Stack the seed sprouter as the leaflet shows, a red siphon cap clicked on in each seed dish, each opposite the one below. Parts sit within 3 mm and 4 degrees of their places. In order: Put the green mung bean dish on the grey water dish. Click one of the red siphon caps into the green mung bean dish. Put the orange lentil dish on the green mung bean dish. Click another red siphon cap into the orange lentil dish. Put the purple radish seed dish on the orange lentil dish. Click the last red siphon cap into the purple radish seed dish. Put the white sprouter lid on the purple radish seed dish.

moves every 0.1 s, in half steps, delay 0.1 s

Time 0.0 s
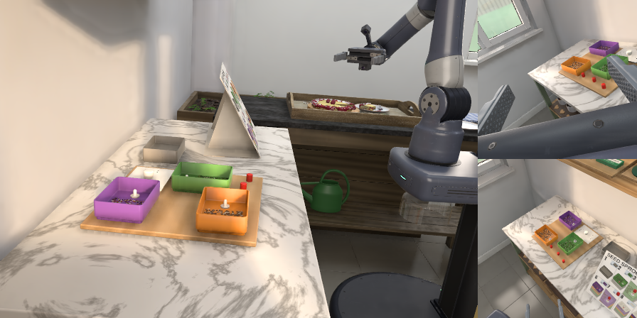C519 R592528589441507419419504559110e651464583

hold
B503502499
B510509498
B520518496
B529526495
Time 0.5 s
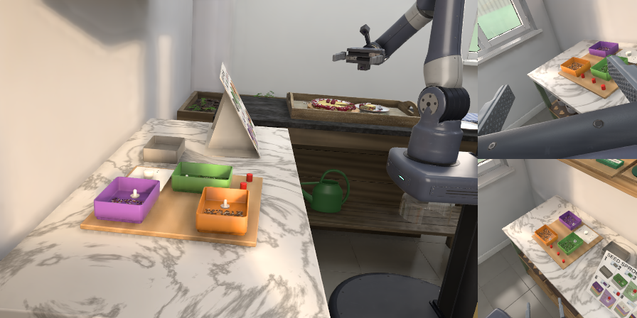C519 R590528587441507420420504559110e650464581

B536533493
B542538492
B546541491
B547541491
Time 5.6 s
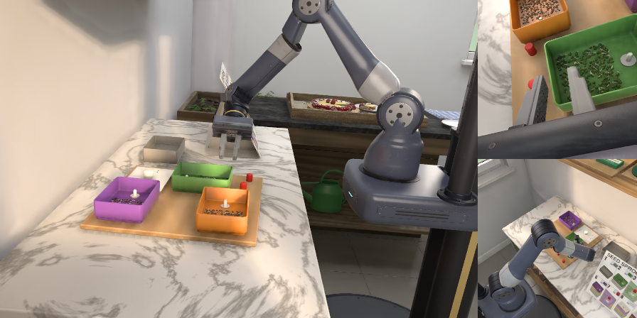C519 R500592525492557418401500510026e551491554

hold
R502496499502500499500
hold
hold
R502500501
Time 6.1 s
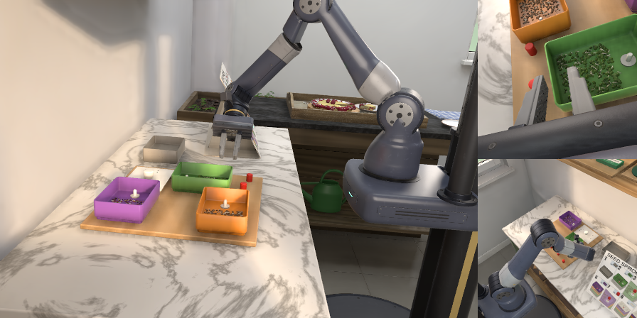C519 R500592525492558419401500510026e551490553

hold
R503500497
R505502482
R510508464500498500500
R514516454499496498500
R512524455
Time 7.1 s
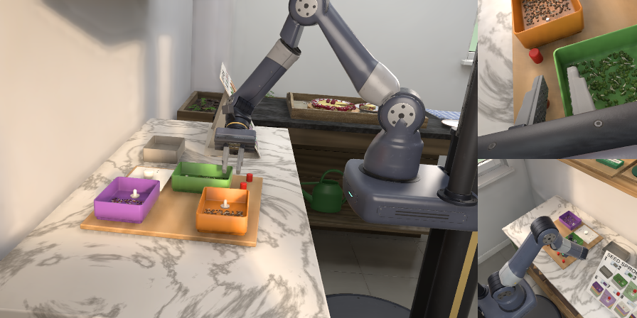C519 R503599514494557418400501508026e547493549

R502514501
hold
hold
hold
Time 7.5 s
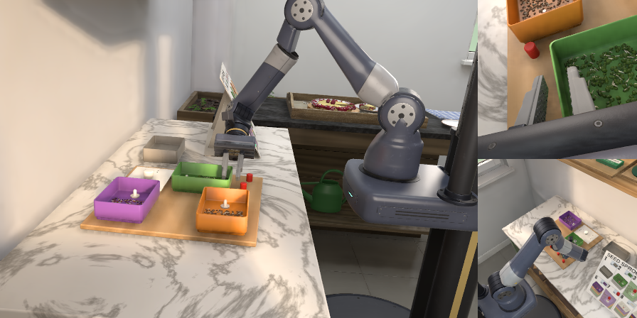C519 R503603514494557418400501508026e545495550

R502498499498500501474
hold
hold
hold
hold
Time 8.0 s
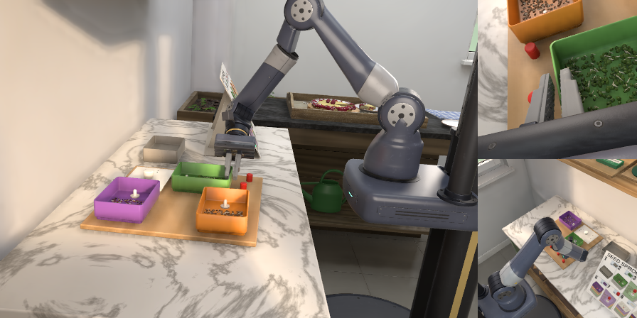C519 R503603514494557418400501508003e545496550

hold
R500486500
R500464500
R502440499
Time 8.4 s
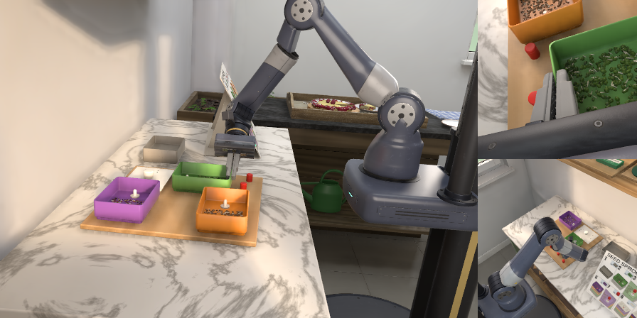C519 R503601514494557418400501509003e547493549

R502420501
R501408502
R499408502
R487410514501508502500
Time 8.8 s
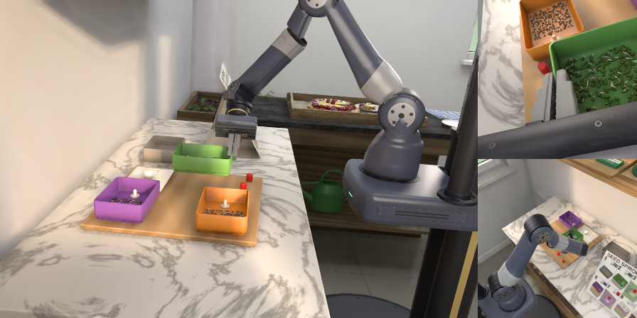C519 R503587514494557418400501509003e554485547

R472418533501520502500
R456430550498530501500
R448444557498534501500
R443452562500536500500
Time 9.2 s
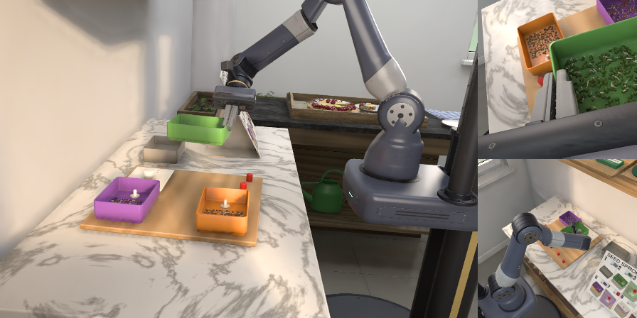C519 R497569520483557420402501522003e564478546

R445454562501538502500
R444454564501538502500
R446456566500538500500
R450458566500538500500
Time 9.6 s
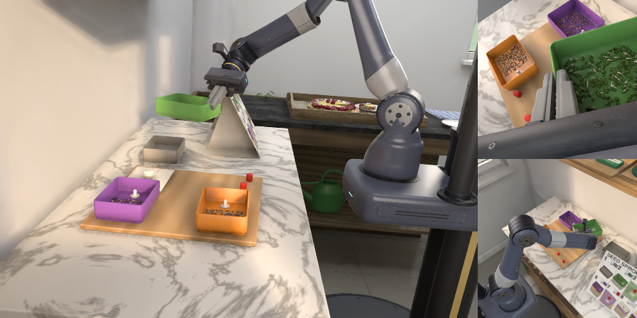C519 R483558536459557429414501551003e569476548

R456462565501538502500
R460466564501538502500
R465470566502538501500
R471476567502538501500
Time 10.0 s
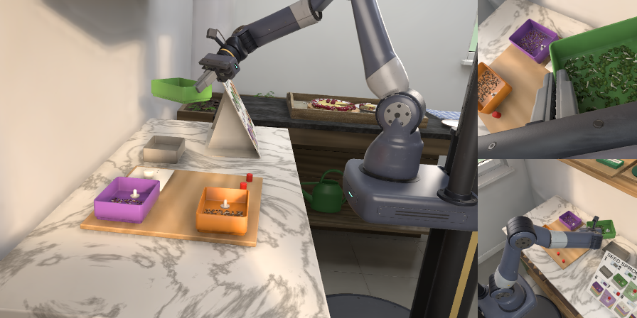C519 R474551548443557441429501570003e572475549

R478480567500538500500
R484488567500538500500
R492494567501538502500
R500498565502538501500
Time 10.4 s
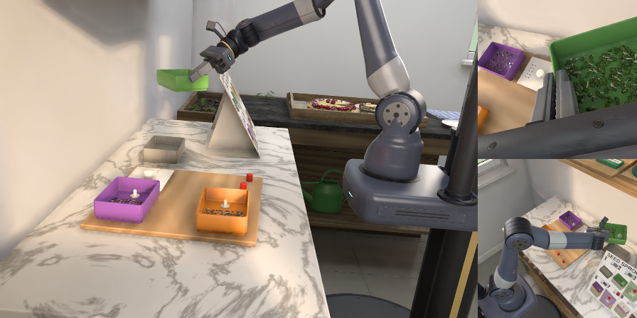C519 R468547564427558462455501589003e575473549

R506504565502538499500
R511508566500538500500
R514512565500538500500
R514520563502538499500
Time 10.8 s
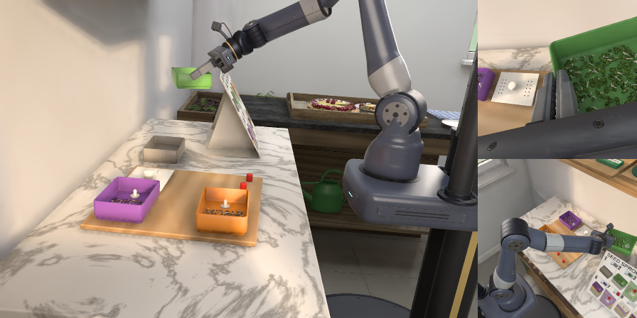C519 R469549579420557484482501598003e578472549

R516538562502536499500
R513564551500528500500
R508588527500516500500
R503602510
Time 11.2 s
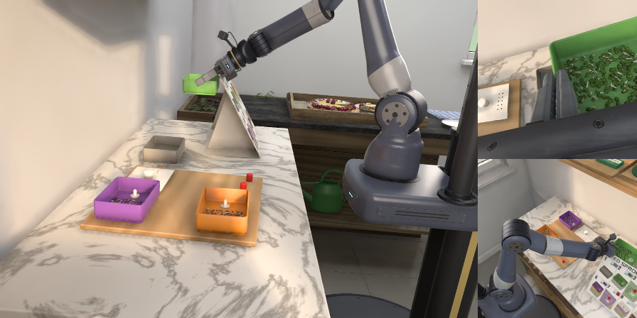C519 R472557590418558502503501600003e576473551

R502626499
R496502501498498501500
hold
hold
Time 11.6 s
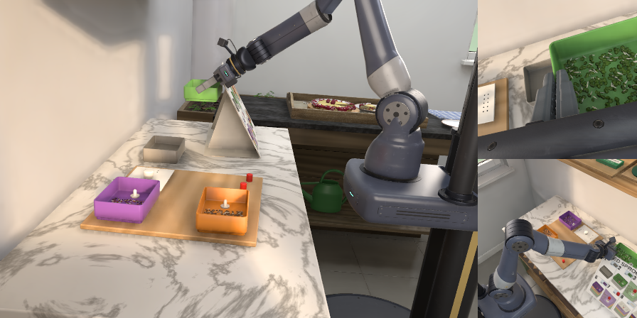C519 R472560591421560508508497600003e575474551

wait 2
R498504501
R498502501
hold
R498500501
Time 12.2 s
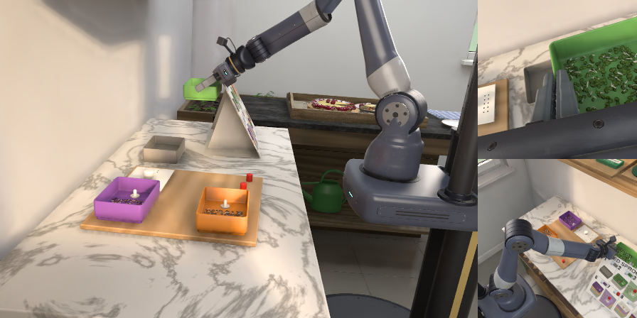C519 R472560592420559508508497600003e575474551

R499500498
R499498498499500502500
R499498498
R498496499
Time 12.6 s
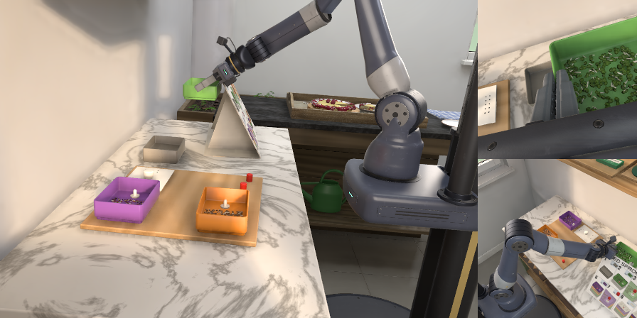C519 R471559591420559507508498600003e575474551

R494484493
R489470484
R483456478
R481452476
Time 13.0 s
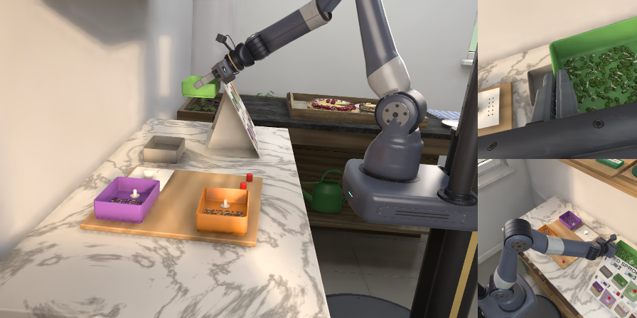C519 R470556590419559507508499600003e576473550

R471452465
R456458448499500502500
R440480438
R434510438501502502500
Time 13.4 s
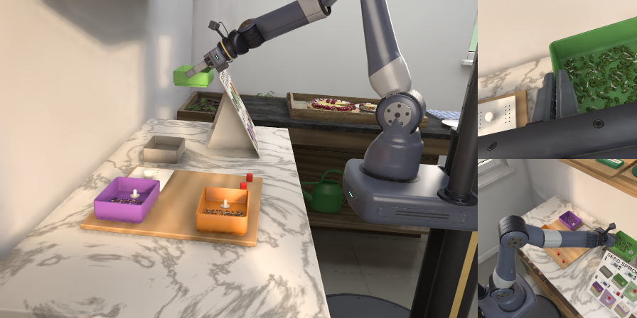C519 R463547582419558507508499600003e576471545

R439542447
R447568461
R458582477498502501500
R471582486500504500500
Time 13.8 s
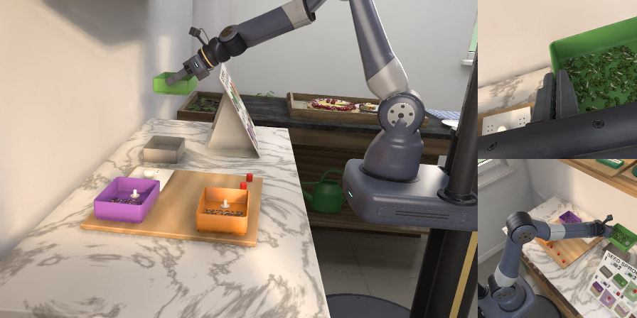C519 R450555571419558508509499600003e565477543

R484568494
R494556500501502502500
R502548506501502502500
R505544509500502500500
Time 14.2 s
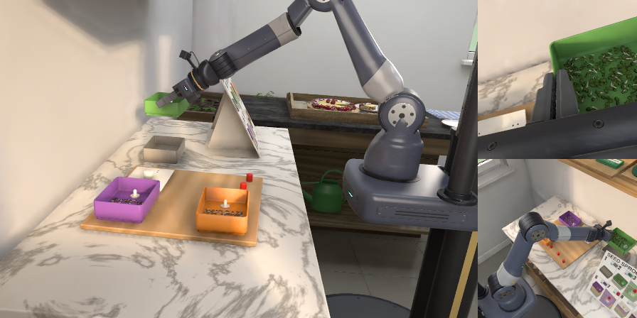C519 R445570569419558509511500599003e555484545

R505542511500502500500
R508542512501504502500
R508546512
R508548512
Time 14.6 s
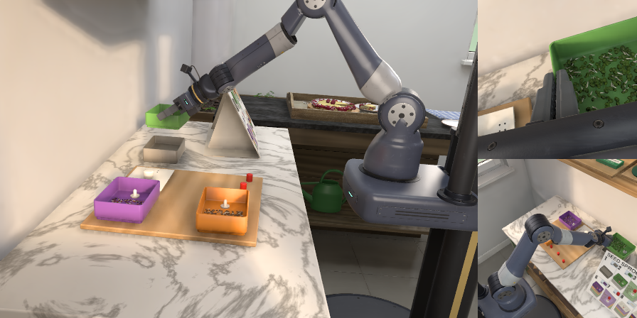C519 R446582571419557511513500599003e550489547

R507544510500502500500
R505532509500504500500
R504518507
hold
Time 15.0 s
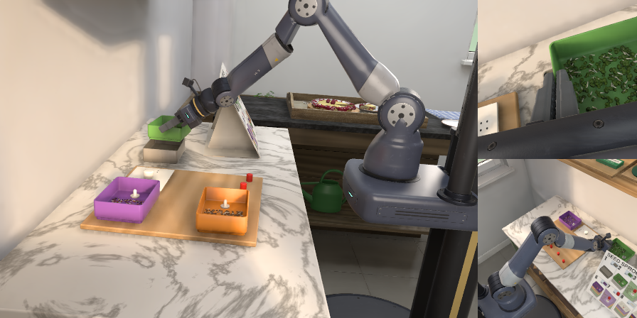C519 R447590573419557512515500599003e547493549

hold
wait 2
R502498499
R501498498
hold
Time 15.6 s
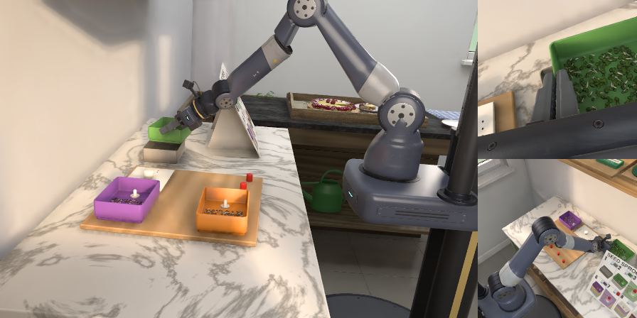C519 R447591574419557512515500599003e547493549

hold
R497500490501494502500
R494502479502490501500
R493504475502488499500
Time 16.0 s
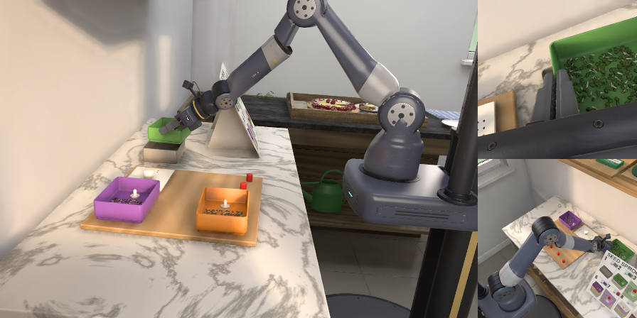C519 R446591573418557511514500599003e546494549

R493502475502490499500
R494502479500492500500
R496502485500492500500
R498504494
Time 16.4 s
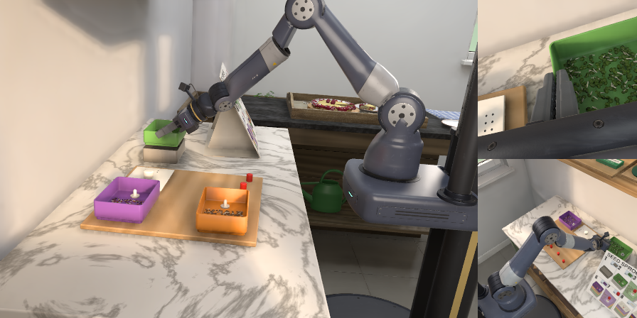C519 R444592567418557506506499600003e545495548

R502508499
R502510499
R502510499
R502510499
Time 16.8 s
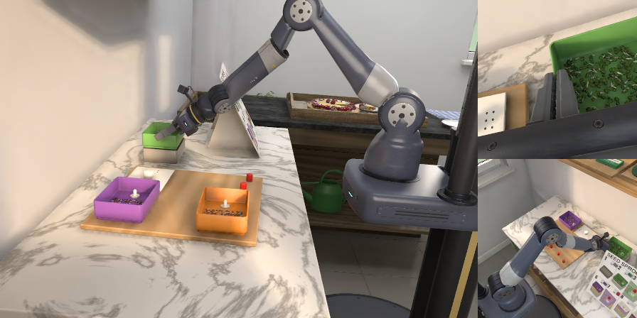C519 R444595566418557504504499600003e544496549

R502512501
R502512501
R500512500
hold
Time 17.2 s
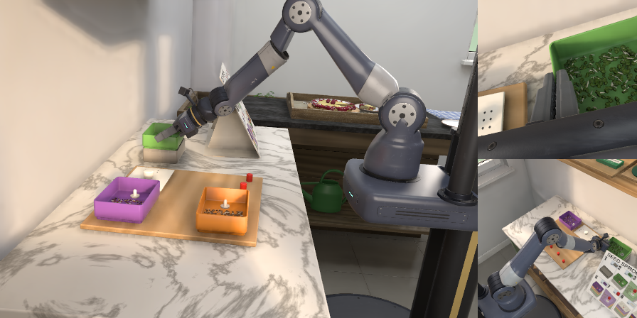C519 R444595566417556504504499600003e543497549

hold
R502500499
R504490499
hold
R502498499
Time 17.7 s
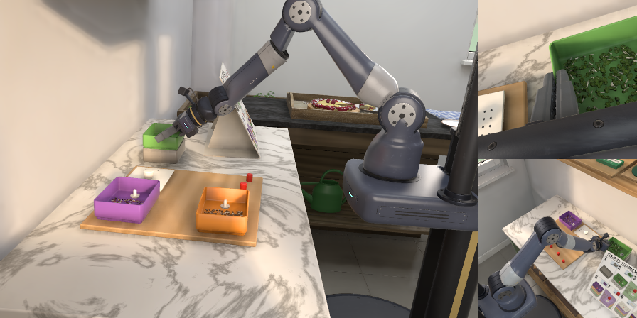C519 R444594566418557504504499600003e544496549

R502510501
R502512501
R502508499
hold
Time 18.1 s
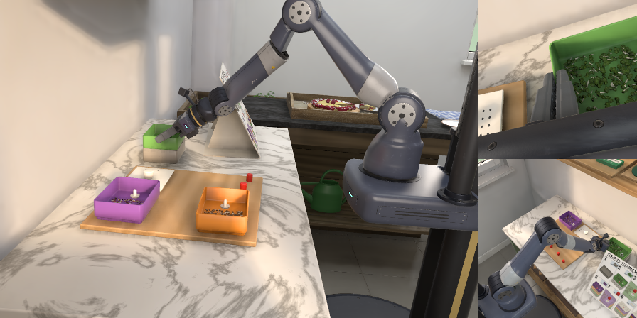C519 R445596566418557504504499600003e543497549

hold
R502504499500500500515
hold
hold
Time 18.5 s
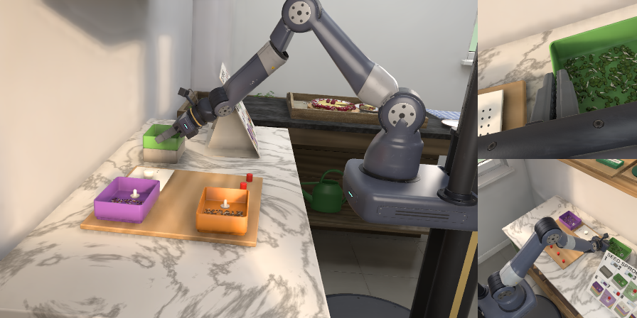C519 R445597566418557504504499600008e543497549

hold
hold
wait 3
R502474501
R502448499
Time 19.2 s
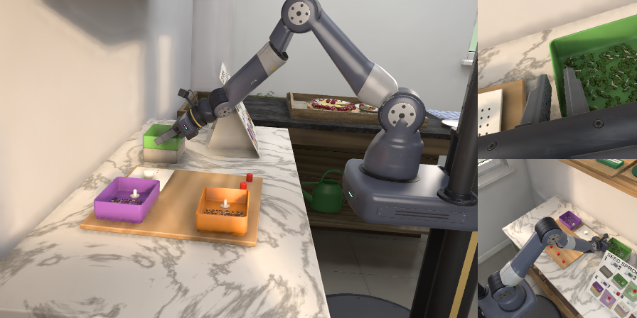C519 R445597566418557504504499600018e543497549

R505426496499502504500
R514416490499504504503
R536422473499508498500
R553438460500512492500
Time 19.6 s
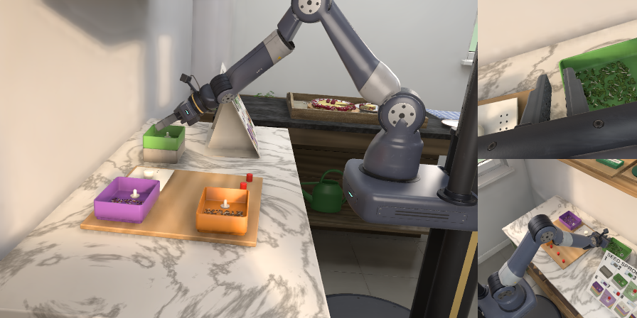C519 R447581565417556506507500600021e553485544

R548464465500512492500
R535482475500508494500
R524494483498506494500
R522492483499504496500
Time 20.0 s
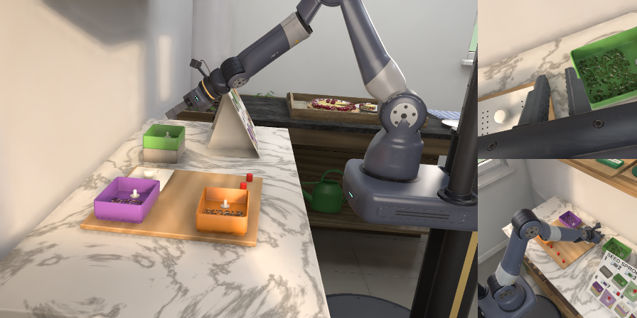C519 R455574558421560511513499599021e560479539

R524492483499504496500
R526492482498504494500
R524492483498506494504
R531492477498508494500
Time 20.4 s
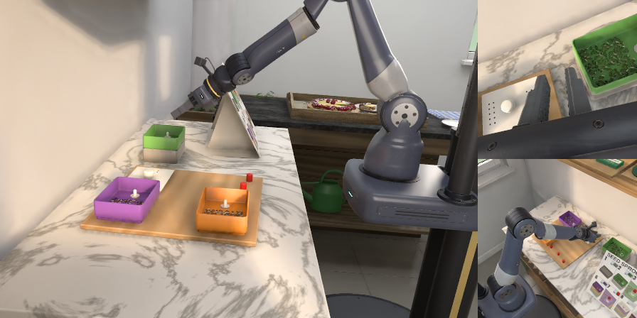C519 R460572555423563513517500599021e564476536

R542492467498510494500
R553492462499512496500
R558498456499514496500
R570510446498516492500
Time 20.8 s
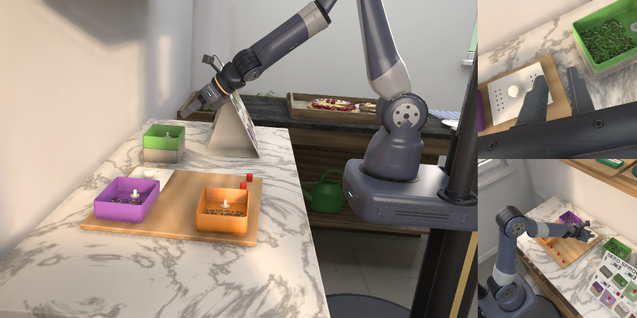C519 R468570548427566518524500597025e571472532

R582522439497520490504
R584536438498520492500
R578548440499518496506
R573558443500518500500
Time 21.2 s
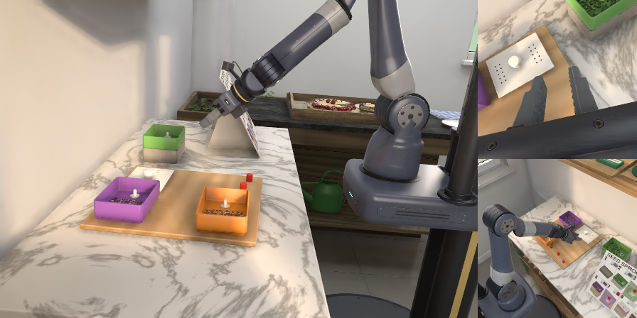C519 R485575536434570526536500593029e577469525

R570564446499518502500
R565562452499516504500
R562558455501514502500
R551550460500512500500
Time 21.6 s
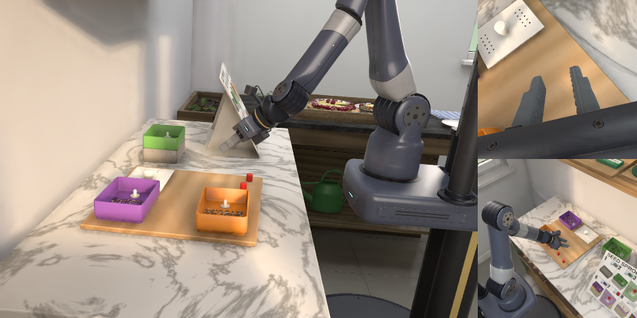C519 R500588524436569534548500588031e573472516

R541540469500510500503
R531530478498508499500
R519518488
R507508496500502500500
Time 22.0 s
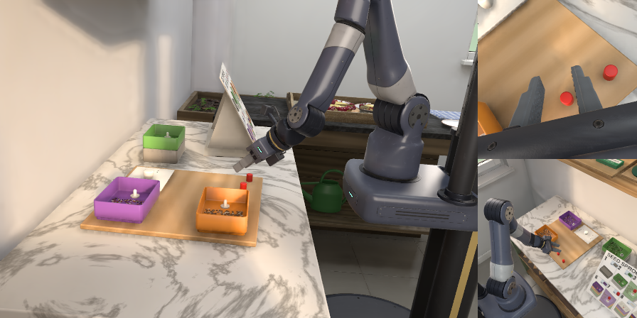C519 R509597517439569539555501584034e568476505

hold
hold
R502498501
hold
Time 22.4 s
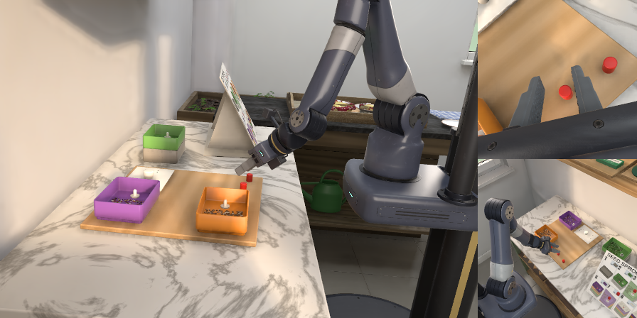C519 R510598516439569540555500583034e568477505

hold
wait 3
R499500504
hold
hold
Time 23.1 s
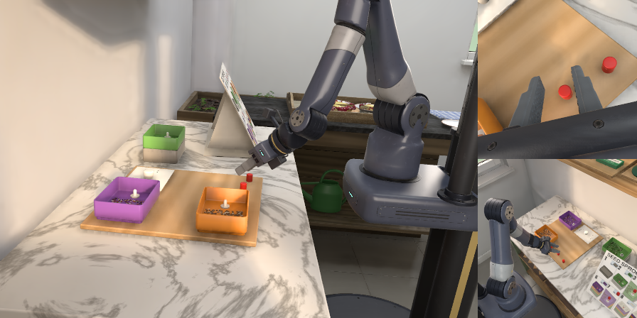C519 R510598517440569540555500583034e567477505

hold
R504518501
R504534501499500498500
R502540501
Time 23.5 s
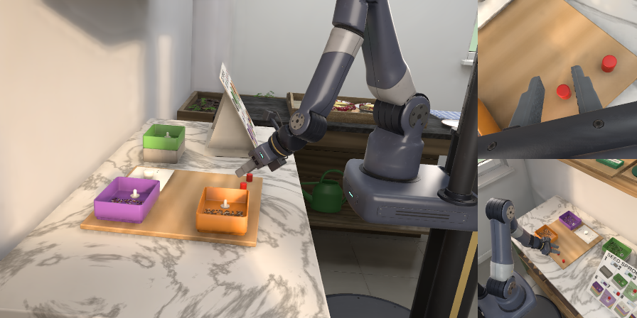C519 R510600517440569540555500583034e566478504

R501536502
R501532502
R501524502
R501512502
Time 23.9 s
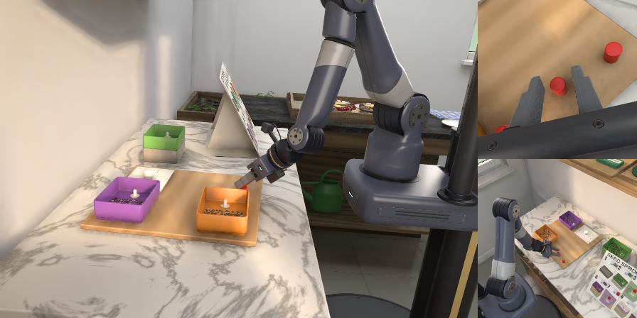C519 R510609517440570540555500583034e558485500

hold
R502500501
hold
R502500501498500501466
hold
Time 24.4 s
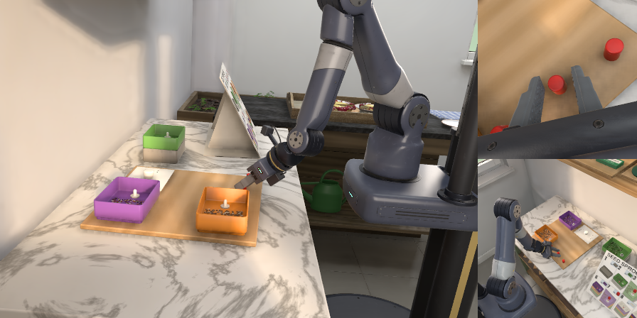C519 R510609517440570539555500583034e558485500

R501498502500500500500
hold
hold
hold
R500496500
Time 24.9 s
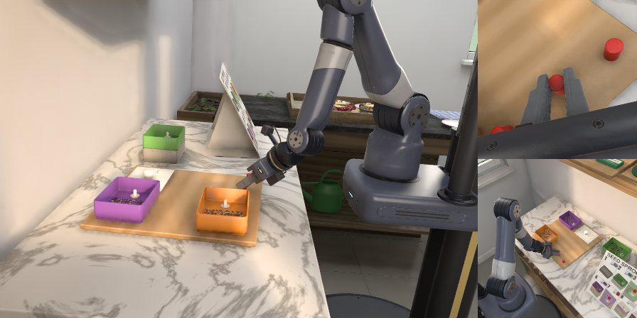C519 R510609517440570539555500583017e558485500

R500476500
R497456505
R486442523500504500500
R469440544500508500500
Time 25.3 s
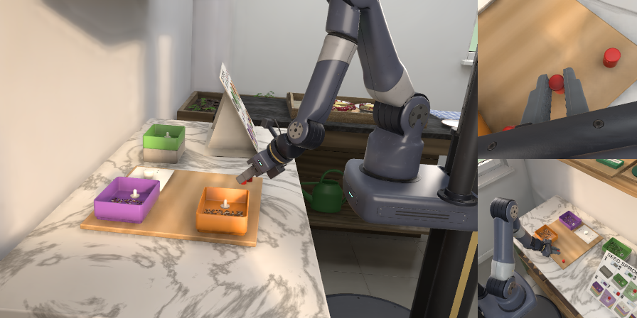C519 R509601518441570540556500583017e564479505

R452452564500512500500
R442468579500514500500
R437480585501514502500
R437484585501514502500
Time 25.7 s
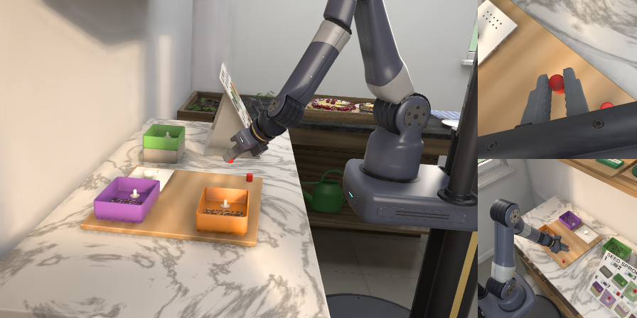C519 R498594532444570544563500578017e565476514

R435484585500516500500
R435482585500516500500
R437482585502514501500
R437484585502514501500
